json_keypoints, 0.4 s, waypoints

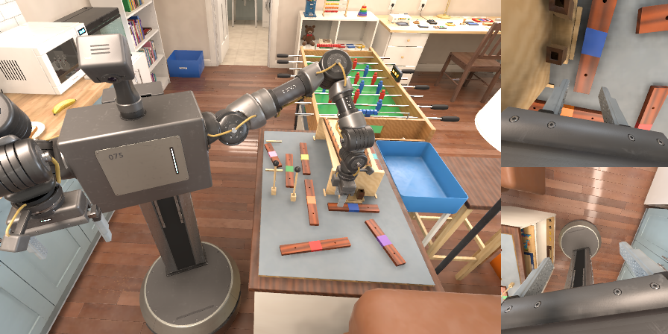R 358 -145 381, 0 0 -100, 0 -100 0, 110. L 214 643 72, 0 0 -100, 92 -38 0, 50. Base. Camera 764 92 866, -70 24 -67, 33 95 0
{"right": {"points": [358.3, -145.5, 501.4, 358.5, -80.3, 381.5, 358.5, -210.3, 381.3]}, "left": {"points": [214.2, 642.9, 192.0, 246.2, 629.6, 71.9, 181.6, 656.2, 72.1]}, "base": [0.0, 0.0, 0.000]}

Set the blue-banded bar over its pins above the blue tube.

{"right": {"points": [358.3, -146.0, 501.3, 358.4, -80.8, 381.4, 358.4, -210.8, 381.2]}, "left": {"points": [214.1, 643.0, 149.5, 246.3, 629.9, 29.4, 181.7, 656.5, 29.5]}}
